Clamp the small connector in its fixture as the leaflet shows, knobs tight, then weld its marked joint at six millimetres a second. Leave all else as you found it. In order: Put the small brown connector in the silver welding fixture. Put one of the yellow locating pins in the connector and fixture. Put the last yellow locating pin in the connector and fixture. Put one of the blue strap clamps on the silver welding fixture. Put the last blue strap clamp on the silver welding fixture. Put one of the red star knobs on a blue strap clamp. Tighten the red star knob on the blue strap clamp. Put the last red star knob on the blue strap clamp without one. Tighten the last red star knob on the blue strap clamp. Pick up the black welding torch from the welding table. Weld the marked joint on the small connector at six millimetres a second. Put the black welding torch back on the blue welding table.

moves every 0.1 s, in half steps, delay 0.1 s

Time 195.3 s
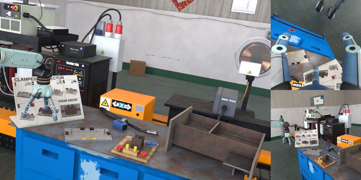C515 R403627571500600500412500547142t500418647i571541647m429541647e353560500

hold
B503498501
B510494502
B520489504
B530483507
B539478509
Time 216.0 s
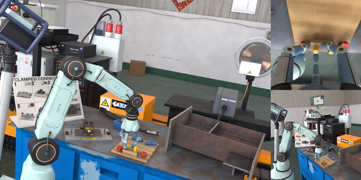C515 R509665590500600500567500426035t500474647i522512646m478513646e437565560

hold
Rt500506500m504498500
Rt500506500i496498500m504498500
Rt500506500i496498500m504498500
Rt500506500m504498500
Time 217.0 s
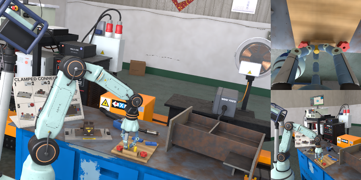C515 R509665590500600500567500426013t500487647i513508647m486508647e436565560

Rt500509496i494496496m508496495
R500502500i493496496m509495496
Ri493496496
Rt500507497i493496496
hold
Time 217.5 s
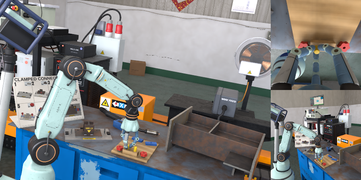C515 R509665590500600500567500426011t500489646i513507646m487508647e437565560

hold
R503478499
R501452498
R497422501
R490410505500498500500
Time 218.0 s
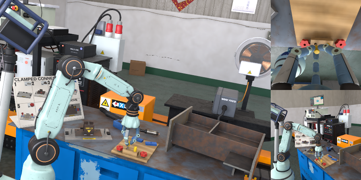C515 R509655590500600500567500426011t500490647i513508646m487508647e433564558

R462430524500490500500i492495496m509494495
R432460543500480500500t500508497i491495495m510493495
R414484553500476500500t500508496i490494494m511492494
R409496555499474502500t500507497i491495495m510493495
R408500556499474502500t500508496i490494495m511493494
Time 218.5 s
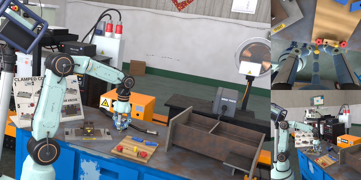C515 R491645601501600500579499439011t500490647i512507646m487508647e422561553

R408500556502476501500t500509496
R405500557502474501500i490494494m512493493
R406502555501474503500
R409502557501476503500
R409502557501474503500
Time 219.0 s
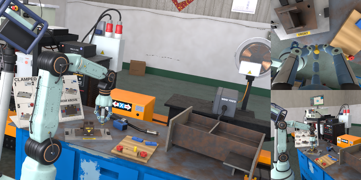C515 R464645619501600499592499462010t500490647i512507646m487508646e419560548

R406500558501474503500
R406500558501474503500
R408502556501476503500
R411510554502476501500
R433542541503482502500
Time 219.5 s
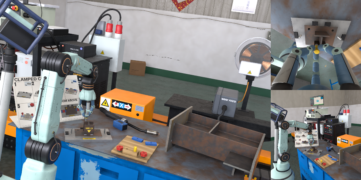C515 R440646634501600500599499484010t500490647i513507646m487508646e422561552

R459572525501490503500
R482568510501496503500
R495546504
R500520500
Rt500507496i491495495m509494495
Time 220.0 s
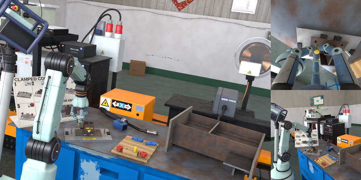C515 R437659637500600500599500487010t500490647i513507646m487508646e423562558

Rt500506497i492496496m508495496
hold
hold
R497510501502500501500t500510495i487493493m513492493
R495520501t500516491i481489488m520488487
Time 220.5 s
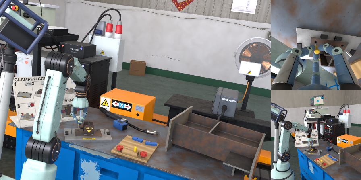C515 R437660637500600501599500487011t500490647i513507646m487508646e423562558

R495524501502500501500i480489487m521488486
R497522501t500516491
R500520500
R500520500
R500520500
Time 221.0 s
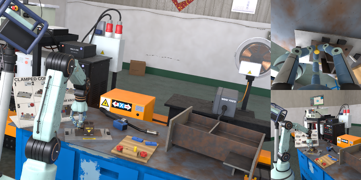C515 R436666637499600501599501487009t500491646i512507646m488507646e423563560

R500518500
R500512500
Rt500512494i485492491m516491491
Rt500504498i495497497m506497497
Rt500499500i501501500m499501500
Rt500497500i503502500m497502500
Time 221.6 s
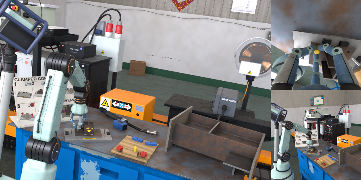C515 R436668637499600501599501487011t500489647i513508646m487508646e424563561

Rt500495500i504503500m496503500
Rt500486499i510506500m490506500
Rt500488500i508504501m493504501
Rt500492500i504502501m496502500
hold
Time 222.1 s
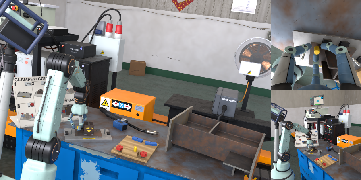C515 R436668637499600501599501487033t500476647i522512647m479512646e424563561

hold
R500456500
R504414498i499499500
R523406486501508498500i499500500
R547426472500518500500
R569458463499526502500
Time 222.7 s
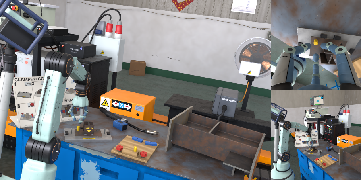C515 R441651634500600502598501480032t500476647i521512647m479512646e422561552

R585486453497532501500i501500500
R589498449498536499500
R589500449498536499500
R590500447498536499500
R590502447497534498500
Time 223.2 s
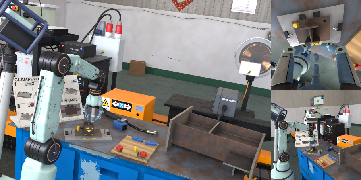C515 R462649621499600502588502453033t500476647i521512647m479512646e419561549

R589502449497536498500
R591500450499536497500
R592502448499536497500
R592502448497534498500t500499500m499500500
R592502448497534498500
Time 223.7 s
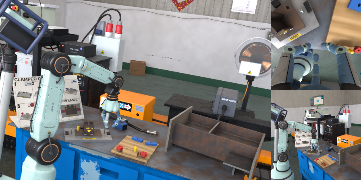C515 R486649606499600502568502427033t500476647i521512647m479512646e422562553

R592502448498536499500
R589502449498536499500
R592502448498536499500
R591508450497536498500
R582516454497532498500
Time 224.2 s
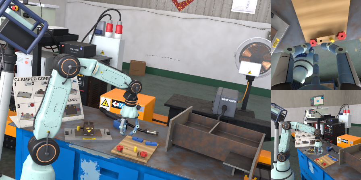C515 R513649590499600501537501407034t500475647i521512647m478512646e435564559

R551524470499520497500
R521528489
R504518498
R500508500
hold
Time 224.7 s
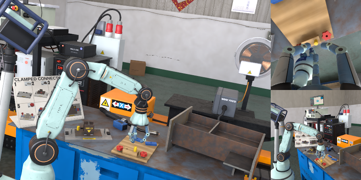C515 R519654586500600500528500404034t500475647i521512647m478512646e440566560

hold
hold
R500528500
R502554501
R502554501
R500538500
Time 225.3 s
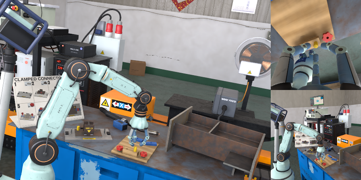C515 R520661586500600500528500404034t500475647i521512647m478512646e443567561

R498520499
R500508500
hold
hold
Rt500505500i495498500m504498500
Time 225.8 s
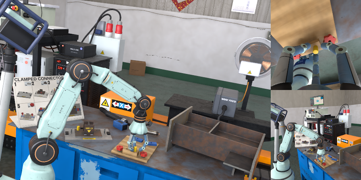C515 R520665586500600500528500404034t500475647i521512647m478512646e444568561

hold
Rt500505500i495498500
Rt500505500i495497500m504498500
Rt500505500i496497500m504498500
Rt500505500i496497500
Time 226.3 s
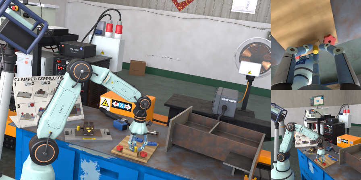C515 R520665586500600500528500404019t500483647i514508647m484509646e444568561

Rt500505500i495497500m504498500
Rt500505500i495497500m504498500
Rt500505500i495497500m504498500
Rt500502499i497498498m502499499
Rt500505497i493496495m506496496
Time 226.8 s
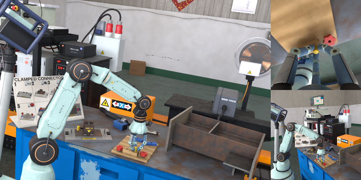C515 R520665586500600500528500404013t500487647i511506648m486508647e444568561

Rt500508495i489494493m510494494
R500500500t500509495i489494493m511494494
hold
hold
R500478500
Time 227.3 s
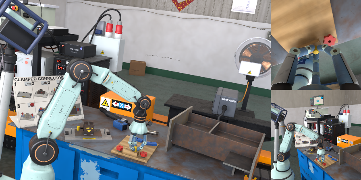C515 R520665586500600500528500404011t500488646i510506646m487508646e444568561

R500452500m510493494
R497428501
R494416506499498502500
R473430526499488502500
R449454549500478500500
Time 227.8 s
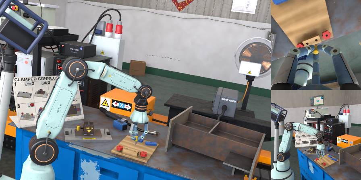C515 R517647588500600500532500405011t500488646i510506646m487508646e437565559

R435478566500472500500
R429494571499468502500
R426500572501468503500
R426500572502468501500
R427500570502468501500
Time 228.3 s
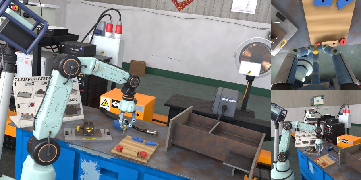C515 R498645608500600499558499418011t500488646i510506646m487508646e429563558

R427500570502468501500
R426502572502468501500
R428502573502468501500
R428500573501468503500
R426500572501468503500
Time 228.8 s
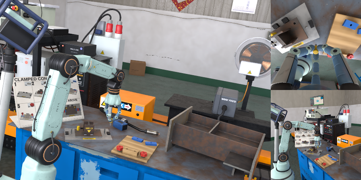C515 R479645628500600499580499440011t500488646i510506646m487508646e428564560

R427502570502468501500
R430510570502470501500
R450542552502478501500
R470572531502486501500
R488564512
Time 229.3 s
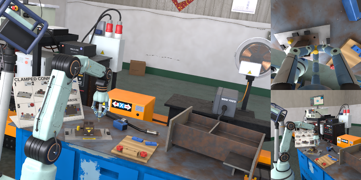C515 R463655644501600500592499460011t500488646i510506646m487508646e429566568

R496542502
R500520500
R500506500
hold
hold
hold
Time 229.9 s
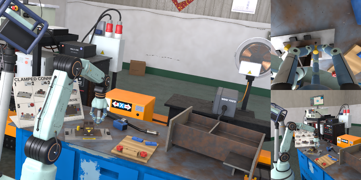C515 R463659644500600500592500460011t500488646i510506646m487508646e429567569

R501512498501500503500t500513493i483491490m518490490
R501522498500500504500t500521487i475486481m526485481
R503524499t500522487i473485480m527485480
R501524498
R500522500
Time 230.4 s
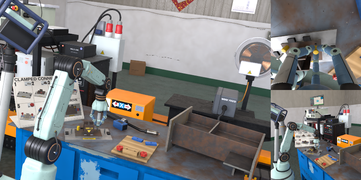C515 R463664644498600500592502460009t500489646i510506646m487508646e430568571

R500522500m527484480
R500522500
R500518500
R501512498
Rt500516491i479489486m521488486
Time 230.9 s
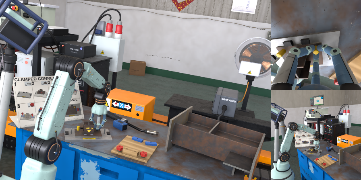C515 R463668644498600500592502460009t500489646i510506646m487507646e431568573

Rt500506497i492496496m508496496
Rt500499500i501501500m499501500
Rt500497500i503502500m497502500
Rt500495500i504503500m496503500
Rt500490500i510506500m491505500
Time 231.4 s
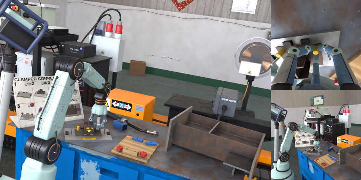C515 R464669644498600500592502460016t500485646i513507646m485509646e431568573

Rt500489500m494503500
Rt500493501i506503501m497502501
Rt500497501
hold
Rt500497501
hold
Rt500496502
R497494501
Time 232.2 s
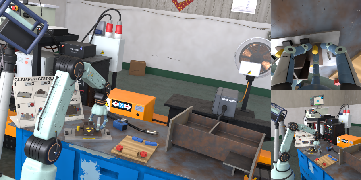C515 R464669644498600500592502460031t500478646i521512647m480512647e431568573

R499458502t500495502
R503424499500502500500i501501500m499500500
R519418495500512500500t500500499
R536434491500524500500t500500499i502501500m498501500
R553460490500540500500
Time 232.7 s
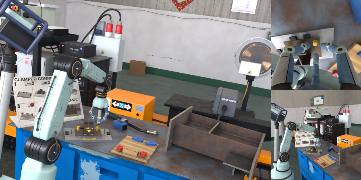C515 R466654643498600501589502454034t500474647i522512647m479512647e430566568

R564484487497554501500t500499500i502501500m498501500
R572496485497560501500t500499500m498501500
R576500483498560499500t500498500i502502500m497501500
R576500483499560497500m498501500
R578500484499560497500t500497500i503502500m497501500
